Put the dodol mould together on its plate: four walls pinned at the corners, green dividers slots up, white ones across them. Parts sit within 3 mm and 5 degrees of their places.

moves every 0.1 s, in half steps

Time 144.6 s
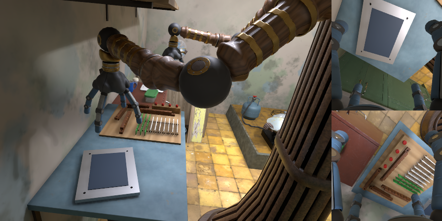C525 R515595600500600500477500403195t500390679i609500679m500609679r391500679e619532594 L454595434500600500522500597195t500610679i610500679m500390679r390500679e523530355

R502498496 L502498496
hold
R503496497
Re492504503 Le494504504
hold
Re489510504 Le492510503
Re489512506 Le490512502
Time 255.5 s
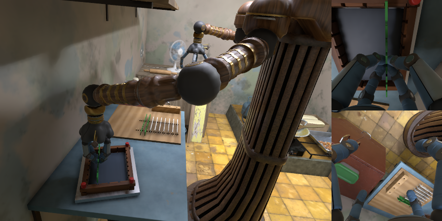C525 R559590636500600500478500402157t500411679i589500679m500588679r412500679e649534686 L440644427500600500448500414006t500512679i513499679m501487678r487500679e524537375

L502504501496502500500
L502506501496500500500
L504506500
L504508500
L503508499
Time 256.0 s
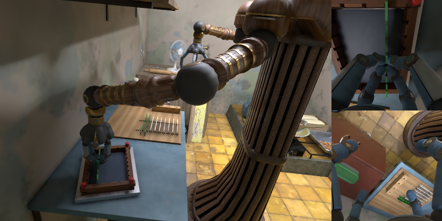C525 R559590636500600500478500402157t500411679i589500679m500588679r412500679e649534686 L440646427500600497448498415006t500512679i513499679m501487678r487500679e523538376

L501504503
L500502504502500501500
L500504504504500502500
L502506501504500502500
L503508497
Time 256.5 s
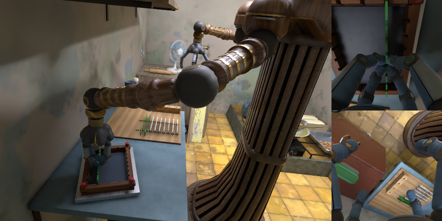C525 R559590636500600500478500402157t500411679i589500679m500588679r412500679e649534686 L440648428500600499448499415006t500512679i513499679m501487678r487500679e523540376

L502508496
L501510498
L503510499i488505493m497511494r510497494
L503510499
L503508499
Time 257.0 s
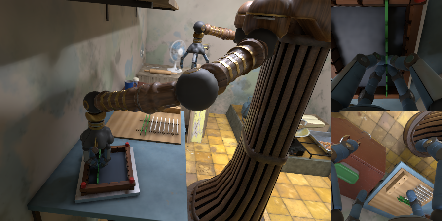C525 R559590636500600500478500402157t500411679i589500679m500588679r412500679e649534686 L440651427499600499448499415006t500512679i513500679m501487678r487500678e523542376

L502508501
L502506501
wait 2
Lt501494497i490504495m498509495r508497496
Lt500498499i496502498m499504498r503499498
Lt500501500i501500500m500499500r499500500
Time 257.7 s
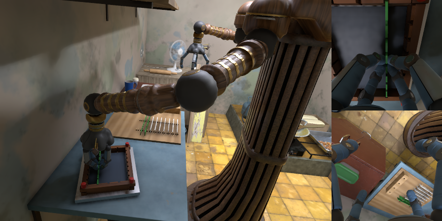C525 R559590636500600500478500402157t500411679i589500679m500588679r412500679e649534686 L440652427499600499448499415007t500513679i514499679m501486679r487500679e523543377

Lt500501500i501500500m500499500r499500500
L503500499t500502500i502500500m500498500r498500500
Lt500502500i502501500m499498500r498499500
Lt500506500i505501500m499495500r494499500
Lt500506500i505501500m499494500
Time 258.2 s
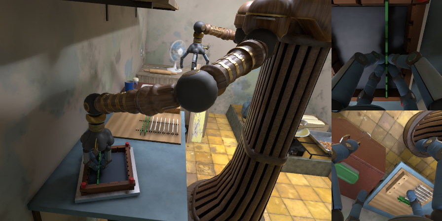C525 R559590636500600500478500402157t500411679i589500679m500588679r412500679e649534686 L440652427499600499448499415016t500518679i518500679m501482679r483500678e523543376

Lt500504500m499496500
hold
L500496500
L500478500e496486500
L505458504t500498500i498500500m500502500r502500500e498472495
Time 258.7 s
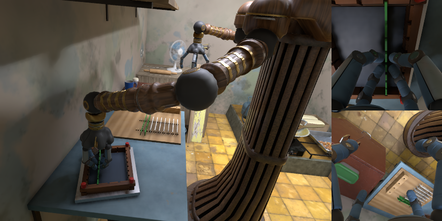C525 R559590636500600500478500402157t500411679i589500679m500588679r412500679e649534686 L440651427499600499448499415021t500521679i520500679m500480679r480500679e523542376

L517454538502504501500t500497499i496500498m500503499r503500499e491472501
L531464576500508500500t500498500i498500500m500501500r501500500
L539478606500508500500m500501500
L543492618501508498500r500500501e464504533
L543498623501510498500e456506542
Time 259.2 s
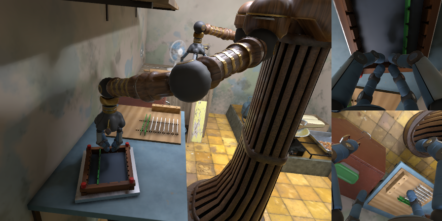C525 R559590636500600500478500402157t500411679i589500679m500588679r412500679e649534686 L449643452499600500442499419017t500518679i518500679m500482679r481500679e518538379

L544500621500510500500e454508548
L547500620501510498500e454514552
L547498620501510498500e451516559
L546498622503510499500e451516564
L546498622502510501500e450516570
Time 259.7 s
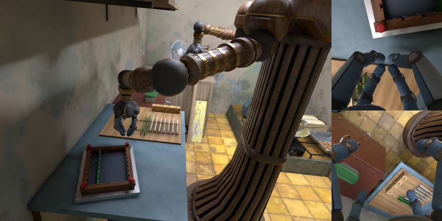C525 R559590636500600500478500402157t500411679i589500679m500588679r412500679e649534686 L461643485500600500435500424017t500518679i518500679m500482679r482500679e506540394

L545498619500510500500e453520575
L545500619501510498500e451518584
L545500619503510499500e455520590
L545500619502510501500e458518593
L542502611502510501500e464520594
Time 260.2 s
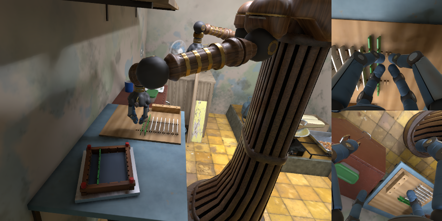C525 R559590637500600500478500402157t500411679i589500679m500588679r412500679e649534686 L473643519500600500428499431017t500518679i518500679m500482679r482500679e493545417

L537508596501508498500e472520586
L527514568501506498500
L518518540502504501500
L508512517
L504504502
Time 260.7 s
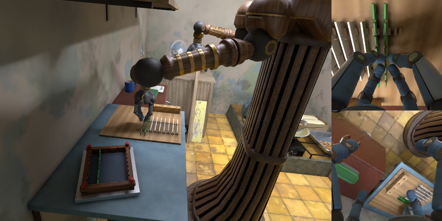C525 R559590637500600500478500402157t500411679i589500679m500588679r412500679e649534686 L478647533500600500425500434017t500518679i518500679m500482679r482500679e489549432

hold
hold
hold
hold
hold
hold
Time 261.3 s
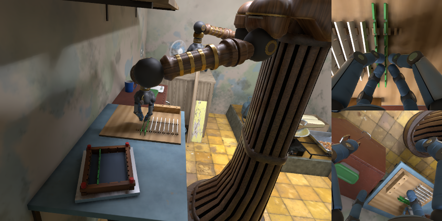C525 R559590637500600500478500402157t500411679i589500679m500588679r412500679e649534686 L478647533500600500425500434017t500518679i518500679m500482679r482500679e489549432

L502498496
hold
hold
L503514497
L503530497
L501534498
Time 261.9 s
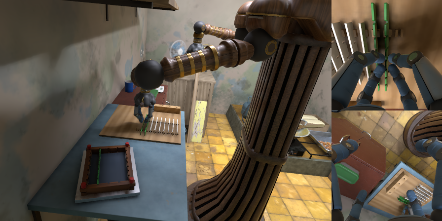C525 R559590637500600500478500402157t500411679i589500679m500588679r412500679e649534686 L478651532500600500425500434017t500518679i518500679m500482679r482500679e489551432

L496530498t500497500i497500500m500502501r504500500
L498518499t500495500i494500500m500504501r506500500
L501504498t500495500m500505500
Lt500494499i494500499m500507499r506500499
Lt500498499i496500498m500504498r504500498
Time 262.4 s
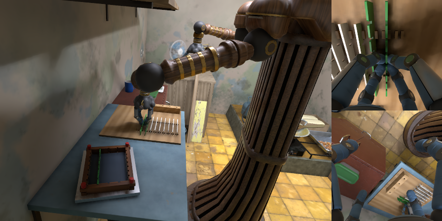C525 R559590637500600500478500402157t500411679i589500679m500588679r412500679e649534686 L478654532500600500425500434009t500514680i515499680m500485680r486500680e490554433

Lt500495497i492501495m500508495r508500495
Lt500493495i487501492m499512492r512500492
Lt500492495m499512493r513499492
L501496498r512499493
L501480498r511499494
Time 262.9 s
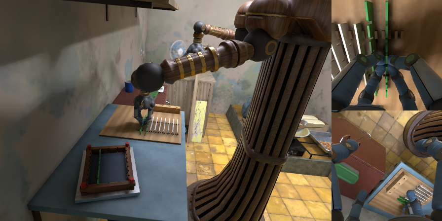C525 R559590637500600500478500402157t500411679i589500679m500588679r412500679e649534686 L478654532500600500425500434007t500513678i513499679m501487678r488501678e490554433

L502462496e493474497
L498442484
L494432469500498500500
L484444435500494500500
L476466403501492498500e525472417
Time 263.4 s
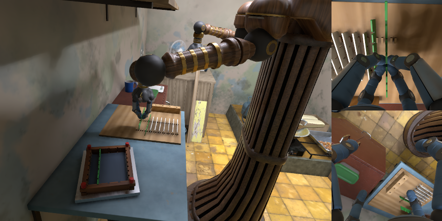C525 R559590637500600500478500402157t500411679i589500679m500588679r412500679e649534686 L475640522500600500427500432007t500513678i513499679m501487678r488501678e490545424

L471482385501490498500e533474408
L470494381500490500500i488503493m498510494r511498494
L470500381498490499500
L472500383498490499500
L472500383500492500500e546482428
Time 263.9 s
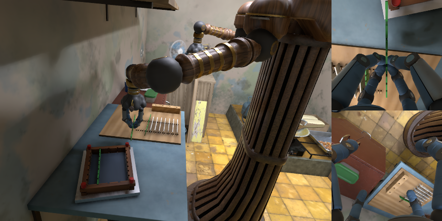C525 R559590637500600500478500402157t500411679i589500679m500588679r412500679e649534686 L466638491500600500434500425007t500513678i513499679m501487678r488500678e502541399

L472500383500492500500
L470498383498490499500
L472498383498490499500
L470498383499490502500e548486449
L470498383499490502500e546484454
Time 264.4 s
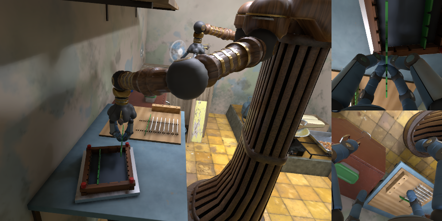C525 R559590636500600500478500402157t500411679i589500679m500588679r412500679e649534686 L457638458500600500440500420007t500513678i513499679m500487678r488500678e517537381

L472498383500490500500e543488460
L473502386500490500500e541496465
L474506398497490501500e533496473
L478512414497492501500e522502483
L487520444e512508492
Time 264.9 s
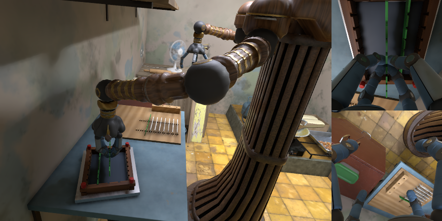C525 R559590636500600500478500402157t500411679i589500679m500588679r412500679e649534686 L450641431500600500447500415007t500513678i513499679m500487678r488501678e528535371

L495524472500498500500i488504494m497510495
L500514489
hold
L502498501
L502498501
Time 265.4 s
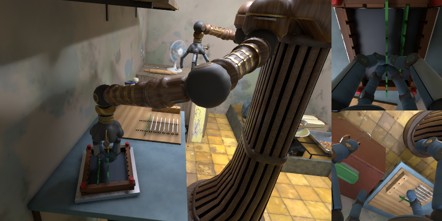C525 R559590636500600500478500402157t500411679i589500679m500588679r412500679e649534686 L450644429500600500448500415007t500513678i513500679m500487679r488501679e529537371

hold
hold
L502498501
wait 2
L502498501
Li488505493m497509495r511497494
hold
L502500501498500499500
L502504501494500499500
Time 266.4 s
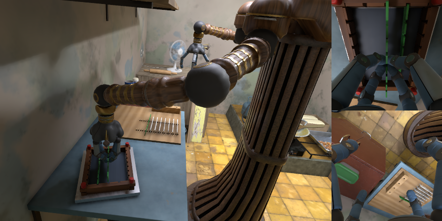C525 R559590636500600500478500402157t500411679i589500679m500588679r412500679e649534686 L450644429501600499448499415007t500513678i513500679m500487679r487500679e528537371

L502506501494500499500
L503506499
L503508499
L504508500
L504506502
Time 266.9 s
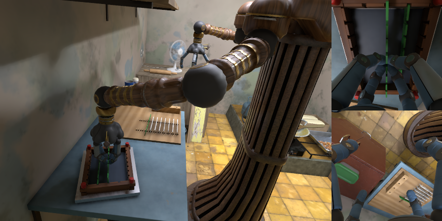C525 R559590636500600500478500402157t500411679i589500679m500588679r412500679e649534686 L450646429501600497448498415007t500513678i513500679m500487679r487500679e527538372

L500504504
L500504504502500501500
L501506503504500502500
L503506499504500502500
L503508497
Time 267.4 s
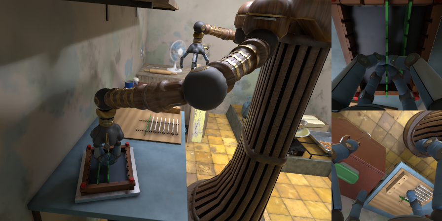C525 R559590636500600500478500402157t500411679i589500679m500588679r412500679e649534686 L450648430500600499448499415007t500513678i513500679m500487679r487500679e527539372

L502510496
L501510498
L503508499
L503508499
L503508499
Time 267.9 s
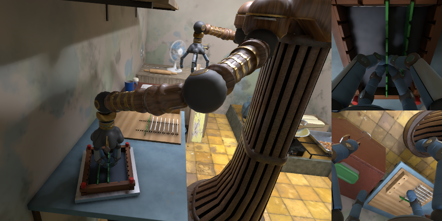C525 R559590636500600500478500402157t500411679i589500679m500588679r412500679e649534686 L450651429500600499448499415007t500513678i513500679m500487679r487500679e528541373

L502508501
L502506501
Lt500492495i488506492m496509495
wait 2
Lt500495498i493503497m498505498r506498497
Lt500499500i499500500m500501500r501500500
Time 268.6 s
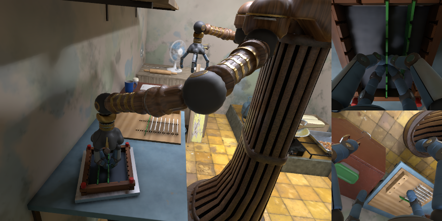C525 R559590636500600500478500402157t500411679i589500679m500588679r412500679e649534686 L450652429500600499448499415007t500513679i513500679m500486679r487501679e528542373

Lt500501500i501500500m500499500r499500500
Lt500502500i501500500m500498500r498500500
Lt500502499i502501499m499498499r498500499
Lt500503500i502501500m499497500r497499500
Lt500505500i506501500m499495500r493499500
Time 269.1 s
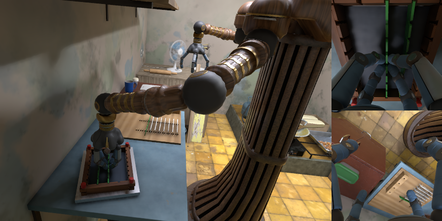C525 R559590636500600500478500402157t500411679i589500679m500588679r412500679e649534686 L450652429500600499448499415013t500516678i516500679m500484678r485501678e527542373

Lt500505500r495499500
Lt500503500
Li501500500
L503488499
L503468499e496478498
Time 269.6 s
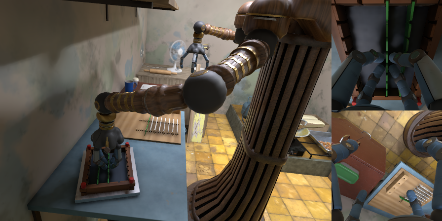C525 R559590636500600500478500402157t500411679i589500679m500588679r412500679e649534686 L450651429500600499448499415021t500521679i520500679m500480679r480500678e528542373

L506454516500502500500i499500500m500501500r501500500e491470501
L518452549500504500500t500496498i494500497m500506497r505500497e483478508
L530464582501506498500t500499500i499500500m500501500r500499500e476488516
L537480607500510500500t500497499i496500498m500504498r504500498e465494526
L538492619500510500500t500496498i493500497m500506497r506500497e456506538
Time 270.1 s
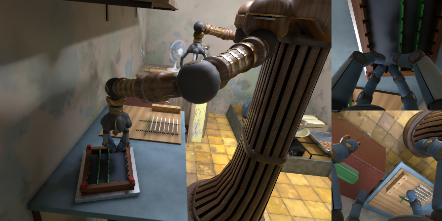C525 R559590636500600500478500402157t500411679i589500679m500588679r412500679e649534686 L456642449500600499443499418015t500518678i517500677m500483677r483500677e523536375

L541498622501510498500t500493497i490500495m500510495r510500495e449514548
L542500620503510499500t500502501i503500501m500497501r496500502e450518550
L544500621502510501500t500501501i501500501m500499501r498500502e448516556
L544498621502510501500t500504502i505500503m500495503r494500503e443516567
L542498620500510500500t500499499i498500499m500502499r502500499
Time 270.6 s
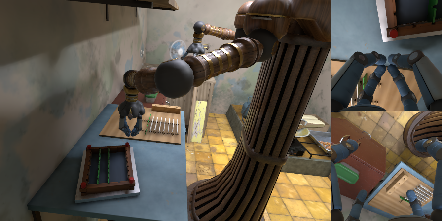C525 R559590636500600500478500402157t500411679i589500679m500588679r412500679e649534686 L468642483500600499435499424013t500517678i515500677m500484677r484500677e509540390

L542498620501510498500t500495498i493500497m500507497r507500497
L542500620503512499500i492500496r508500496
L543500618502512501500e451522590
L543498618502510501500t500504503i507499504m500493504r494500504e451516599
L542502616502510501500e456514597
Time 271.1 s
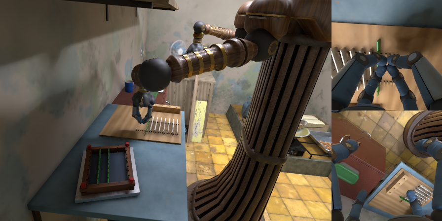C525 R559590637500600500478500402157t500411679i589500679m500588679r412500679e649534686 L479642516500600499428500431010t500515678i514500677m500486677r486500677e495545414

L538508603502508501500t500504502m500494503
L529514580502506501500i503500501
L518522549503504499500
L510522522503502499500
L505512504
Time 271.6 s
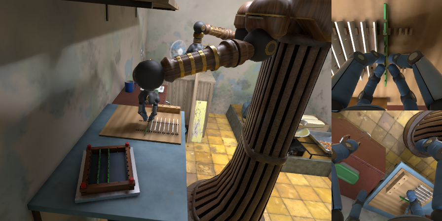C525 R559590637500600500478500402157t500411679i589500679m500588679r412500679e649534686 L484646532500600500425500434017t500518679i518500679m500482679r482500679e490551431

hold
hold
hold
hold
hold
L502498496
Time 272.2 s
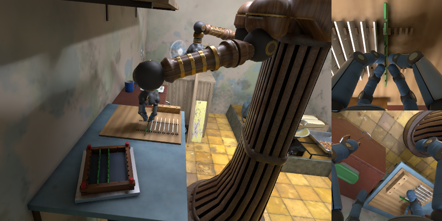C525 R559590637500600500478500402157t500411679i589500679m500588679r412500679e649534686 L484647532500600500425500434017t500518679i518500679m500482679r482500679e490551431

hold
L502500496
L502500496
hold
L501500498
L503512497
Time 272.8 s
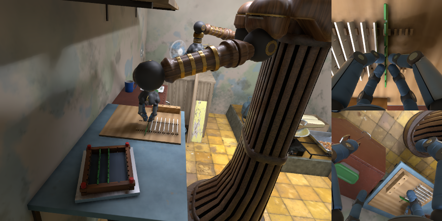C525 R559590637500600500478500402157t500411679i589500679m500588679r412500679e649534686 L484647532500600500425500434017t500518679i518500679m500482679r482500679e490551430

L505526498500502500500
L501532498
L496530498t500498500i497500500m500503500r503500500
L497520497t500495500i495500500m500505500r506500500
Li495500500m500506500
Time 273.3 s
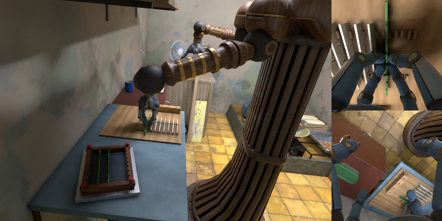C525 R559590637500600500478500402157t500411679i589500679m500588679r412500679e649534686 L484654532501600500424501434015t500517679i517500679m500483679r483500679e491556431

Lt500495500i494500499m500506499r506500499
Lt500498499i496500498m500504498r504499498
Lt500496497i492500495m500508495r508499495
Lt500493495i488501492m499512492r512499492
Lr512499492
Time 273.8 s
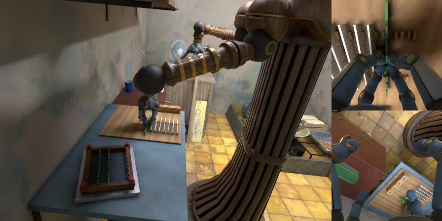C525 R559590637500600500478500402157t500411679i589500679m500588679r412500679e649534686 L484654532500600500425500434007t500514678i513499678m501487679r487501679e491556431

L501496498t500493496
L501480498r511499494e494484504
L502460496
L499440482500498500500
L493430460500496500500
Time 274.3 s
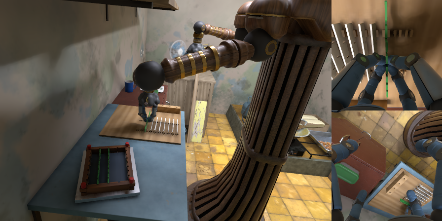C525 R559590637500600500478500402157t500411679i589500679m500588679r412500679e649534686 L484647531500600500425500434007t500513678i513499678m501487678r488501678e490551429

L484442426500494500500
L475468391500492500500e529466406
L471486374500490500500i490502495r511498494e541472398
L471496370499488497500e550480399
L472500373499488497500e553480405
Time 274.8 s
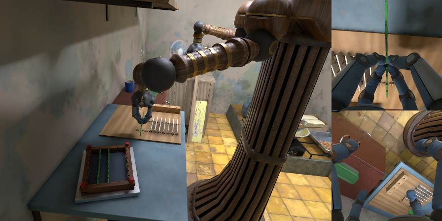C525 R559590636500600500478500402157t500411679i589500679m500588679r412500679e649534686 L477638503500600500431500428007t500513678i513499678m501487678r488501678e500542404

L471500374500490500500
L471498374499490502500
L471500374498488499500
L471500374498488499500e559480434
L472498373500490500500e558476440
